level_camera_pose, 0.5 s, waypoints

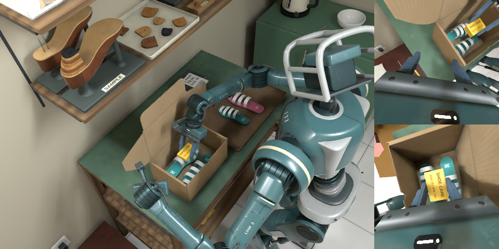R -99 1115 786, -26 90 -35, -78 2 63, 44. L -210 1060 607, -7 79 61, 99 -1 11, 78. Base. Camera 1250, -7 77 64, 100 9 0
R475779447474590465422502563044 L448765402493579561599499511078 B500500500

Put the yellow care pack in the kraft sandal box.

R475794447474590465422502563042
